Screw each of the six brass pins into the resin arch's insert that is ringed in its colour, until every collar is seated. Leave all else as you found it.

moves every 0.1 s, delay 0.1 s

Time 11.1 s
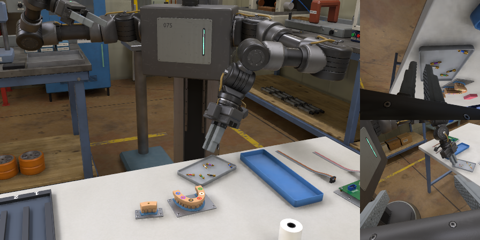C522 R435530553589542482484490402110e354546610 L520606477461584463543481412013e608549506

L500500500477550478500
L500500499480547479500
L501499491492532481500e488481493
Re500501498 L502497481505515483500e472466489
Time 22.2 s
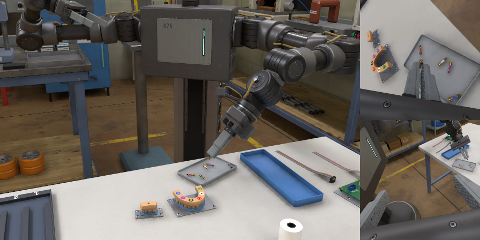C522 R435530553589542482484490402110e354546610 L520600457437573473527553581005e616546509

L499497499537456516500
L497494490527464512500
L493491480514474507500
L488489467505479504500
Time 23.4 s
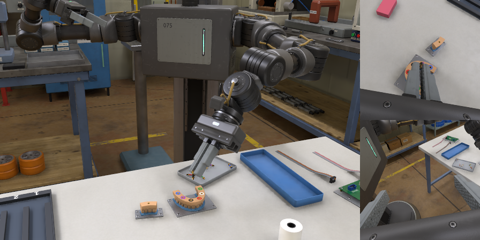C522 R435530553589542482484490402110e354546610 L508595422450570449429501571005e589548500

L498509493
L500506498
hold
hold
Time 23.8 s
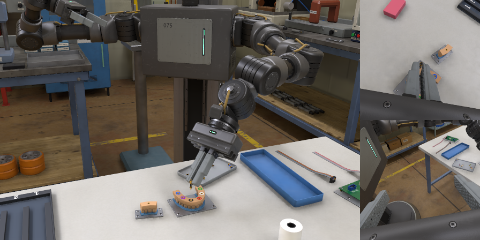C522 R435530553589542482485490402110e354546610 L507598418452568445424499565005e585551500

hold
L500506500
L501512500
L501515500
L501512500500499500500
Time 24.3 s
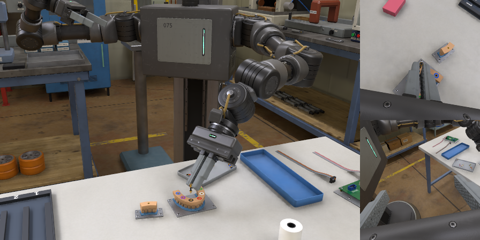C522 R435530553589542482484490402110e354546610 L507600418452568445424499565005e585552500

L500507501
hold
hold
L500500500
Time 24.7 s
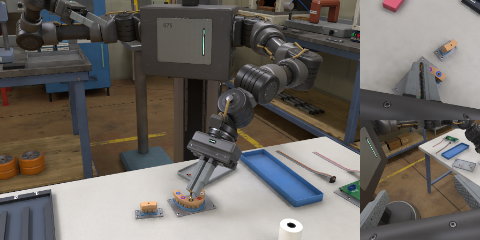C522 R435530553589542482484490402110e354546610 L507603419453568444423499564005e585554500

hold
L500501500
L500502500
L500503500
L500503500
L500503500
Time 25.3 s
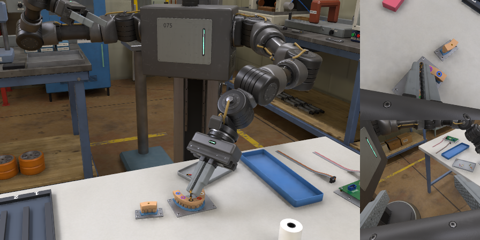C522 R435530553589542482485490402110e354546610 L507604418453568445423499564005e585554500

L500503500
L500503500
hold
L500501500
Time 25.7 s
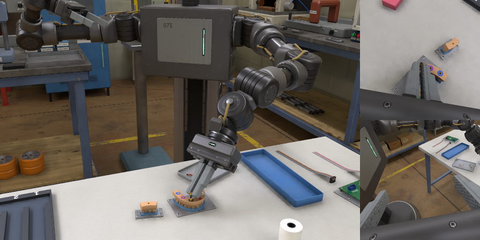C522 R435530553589542482485490402110e354546610 L507605418452568444423499564005e585555500

R500500500
hold
hold
hold
L500500500501500500510
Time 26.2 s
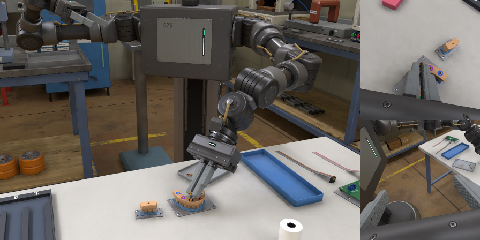C522 R435530553589542482484490402110e354546610 L507605418452568444423499564005e585555500

L500500500501500500508
hold
hold
L500499500500500499500
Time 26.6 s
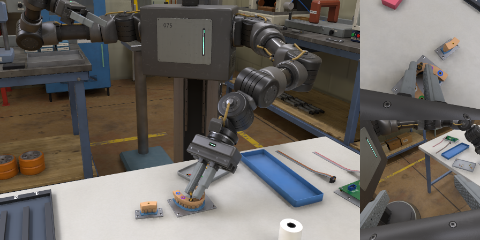C522 R435530553589542482484490402110e354546610 L507605418452569445424499564013e585555500

L500499499503498495500
L499498498506496489500
L498496498508494486500
L498497499508493485500
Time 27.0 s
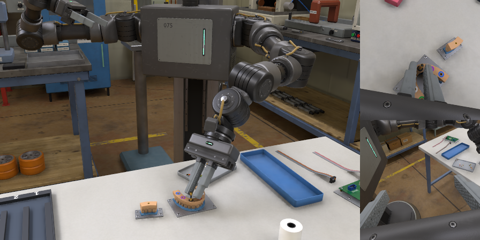C522 R436530553589542482485490402110e354546610 L507605418460575447422502562013e580552499

L499497499508493485500
L500497499508494485500
L500497500505496490500
hold
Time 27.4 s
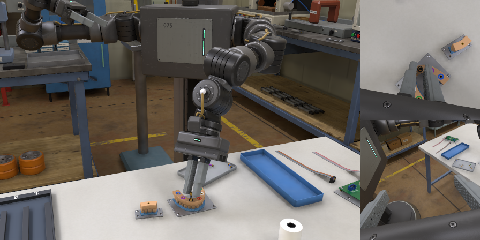C522 R435530553589542482485490402110e354546610 L506603418481586453418512556013e555541499

hold
hold
hold
L500499500500499499500
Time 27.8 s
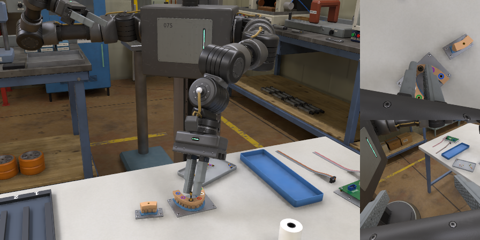C522 R436530553589542482485490402110e354546610 L507603418482587453418513555013e554541500

hold
hold
L501500500500500500497
L501500500500501499497
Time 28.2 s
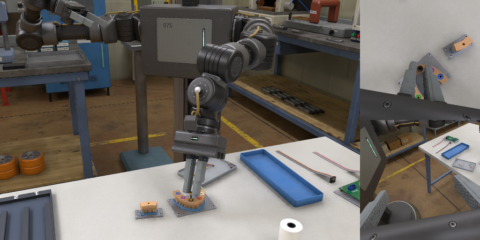C522 R435530553589542482484490402110e354546610 L506603418483587453417513555013e553541500

L500500500500502499500
L500500500500502499497
hold
hold
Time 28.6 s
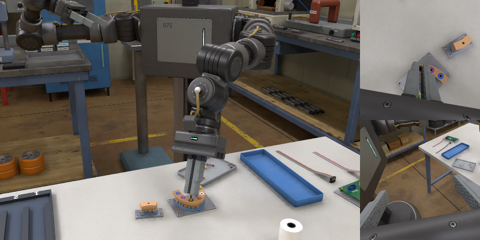C522 R435530553589542482484490402110e354546610 L506603418483587454419514557005e553541500

L501500500500500500497
hold
hold
L501501499496518489506
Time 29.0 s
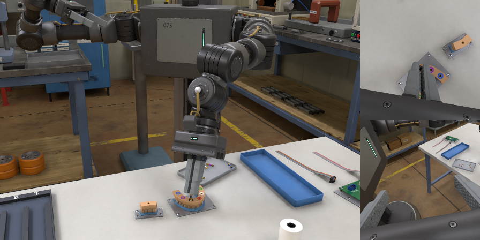C522 R435530553589542482484490402110e354546610 L506603418482587454419514557005e553540500

L501501499492537479500
L501501499490549473500
L501501499490551472500
L501501499490551472500e503489500
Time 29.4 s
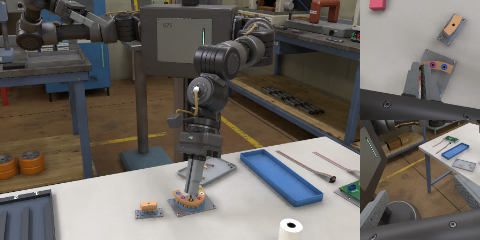C522 R435530553589542482485489402110e354546610 L506603418483587454468540586006e552538500

L501501499489551472500
L501501499490551473500
L501502499490551472506
L501502499490551472500
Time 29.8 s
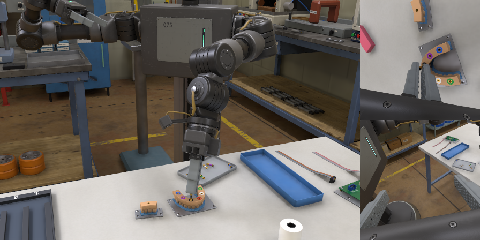C522 R435530553589542482485490402110e354546610 L506603418483587454544549576006e553534500

L501502499489551472500
L501502499490551473500
L501502499490551473500
L500502500490551472506e498495501
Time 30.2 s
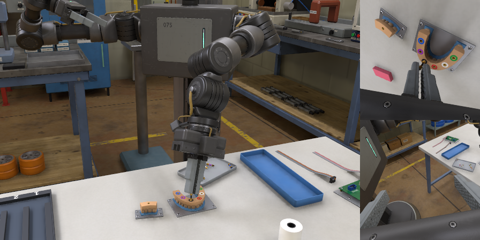C522 R435530553589542481484490402110e354546610 L506603418483587453593530520005e553529501

L500503500490551472500
L501503500490550472506e500501500
L501503500491551472500e499503500
L501502500491551472500e500503500
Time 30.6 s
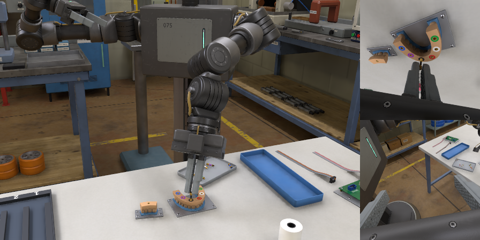C522 R435530553589542481484490402110e354546610 L506603418483587453588492454005e553529501

L501502500491550472500e497503500
L501502499490550473500
L501502499490550473500e499500500
L501502499490551472500e500502500
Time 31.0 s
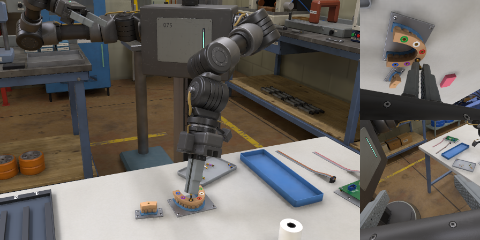C522 R435530553589542482485490402110e354546610 L506603418483587453541463417006e552529501

L501502499490551472500
L501502499490551472500e498496501
L501503499490551472500
L501503499490550473500
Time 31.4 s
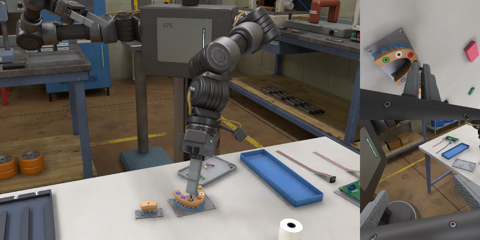C522 R435530553589542481485489402110e354546610 L506603418483587453466450420006e552528501

L501503499491548474510
L501503499494533482507
L501503499497516491500
L500502499
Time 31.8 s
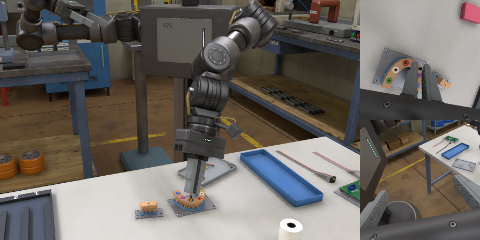C522 R435530553589542481485489402110e354546610 L507603418483587453418461458015e551524502

hold
hold
hold
hold
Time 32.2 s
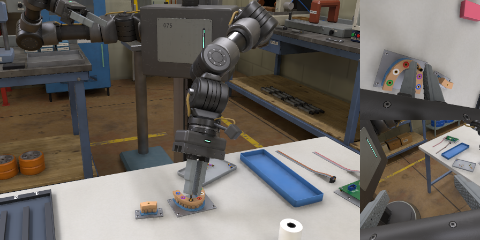C522 R435530553589542482485490402110e354546610 L507603417483587453417462459012e551524502

hold
hold
L500500501
hold
hold
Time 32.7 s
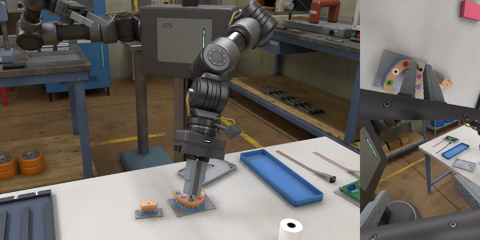C522 R435530553589542482484490402110e354546610 L507603418483587453417462459012e551524502

L500500500504480510500
L500500500508460521500
L500500500510447528500
L501500500510446529500
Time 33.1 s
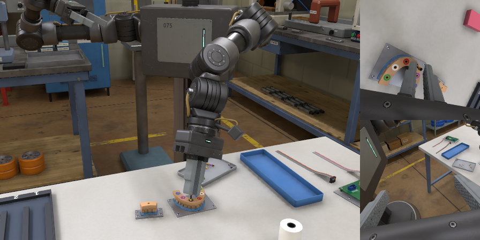C522 R435530553589542482484490402110e354546610 L506603418483587453435455439012e551526502

L500500500510446529500
L501500500510446529500
L500500500510446529500
L500500500511446530500
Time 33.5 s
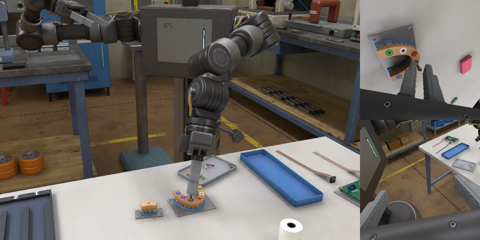C522 R435530553589542482484490402110e354546610 L507603418483587453521457412012e553532500

L500500500510446529500
L501500500510446529500
L500500500510446529500
L500500500510447529500
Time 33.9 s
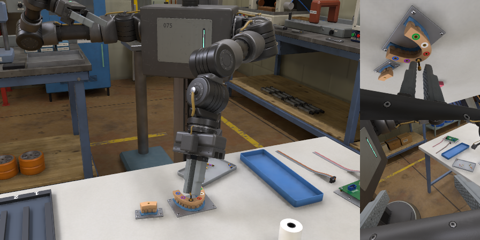C522 R435530553589542482485490402110e354546610 L507603418483587453580484443012e553535500

L500500500511446529500
L500500500511446529500
L500500500510446529500
L500500500510446529500
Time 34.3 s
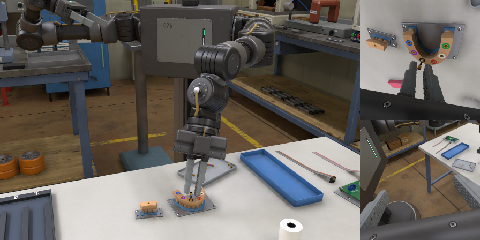C522 R435530553589542482485490402110e354546610 L507603417483587454596525511012e553539500

L501500500510446529500
L500500500511446529500
L500500500510446529500
L499500501510446529500
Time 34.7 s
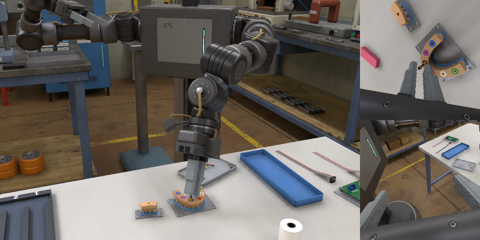C522 R435530553589542482485490402110e354546610 L507603417483587453540549577012e553544500

L500500501510446529500
L501500500511446530500
L501500500510446530500
L500500500510446529500
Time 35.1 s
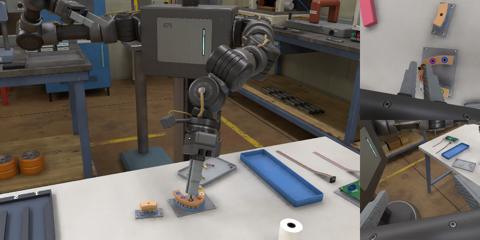C522 R435530553589542482484490402110e354546610 L507603418483587453470541586012e554546500

L500500500510447529500
L499500500511446529500
L500500500511446529500
L500500500510446529500
